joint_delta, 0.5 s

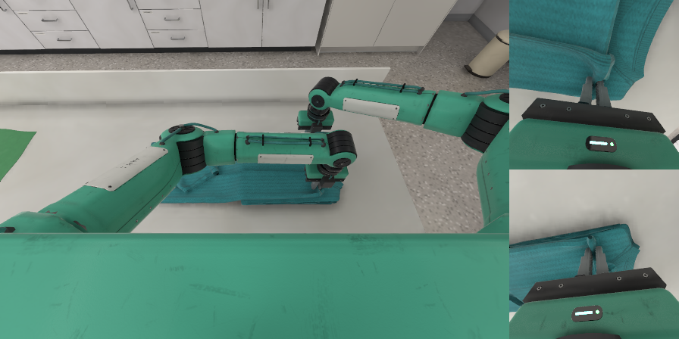R joints 75 37 -98 87 78 -72 53, 619 -202 858, 0 0 -100, 1 -100 0, 8. L joints 60 -10 -91 81 59 -90 91, 423 -205 857, 0 1 -100, 1 -100 -1, 9. Torso joints 718. Base. Head 0 60. Camera 121 0 1491, 50 0 -87, 0 -100 0

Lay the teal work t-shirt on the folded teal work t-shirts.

R500506499502499498496516 L498494501491500504497515 B500500500 E500499
